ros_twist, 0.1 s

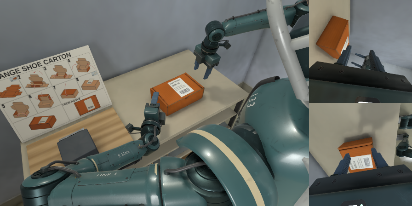R 491 -155 147, 15 1 -99, -99 -2 -15, 60. L 441 115 151, 78 -62 -6, 8 0 100, 50. Base. Camera -15 362 696, 60 -31 -73, -50 -86 -4

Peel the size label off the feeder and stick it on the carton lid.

right_twist: {linear: {x: -0.031, y: -0.154, z: 0.058}, angular: {x: 0.00, y: 0.00, z: 0.00}}
right_gripper: {position: 0.060}
left_twist: {linear: {x: 0.000, y: 0.000, z: 0.000}, angular: {x: 0.00, y: 0.00, z: 0.00}}
left_gripper: {position: 0.050}
cmd_vel: {linear: {x: 0.000, y: 0.000}, angular: {z: 0.00}}
